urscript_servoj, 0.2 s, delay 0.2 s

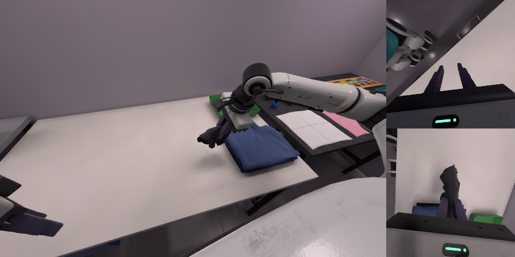R joints 75 67 -70 124 -101 84 -30, 436 -257 986, 26 11 -96, 96 -9 25, 14. L joints 119 67 -111 134 102 -87 23, 321 261 1012, 0 0 -100, 65 76 0, 45. Torso joints 399. Base. Head -22 45. Camera 146 -30 1371, 66 -27 -71, -37 -93 0
servoj([1.3022, 1.1690, -1.2250, 2.1653, -1.7630, 1.4705, -0.5250]) # right
rq_move(227) # right
servoj([2.0774, 1.1768, -1.9393, 2.3353, 1.7799, -1.5217, 0.4065]) # left
rq_move(166) # left
set_torso([0.399])
set_base([0.000, 0.000, 0.0000])
set_head([-0.3835, 0.7838])

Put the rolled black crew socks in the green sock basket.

servoj([1.2793, 1.2375, -1.2104, 2.0674, -1.7901, 1.4054, -0.6548]) # right
rq_move(230) # right
servoj([2.0777, 1.1763, -1.9391, 2.3359, 1.7800, -1.5220, 0.4076]) # left
set_base([0.000, 0.000, -0.0003])
set_head([-0.3821, 0.7842])
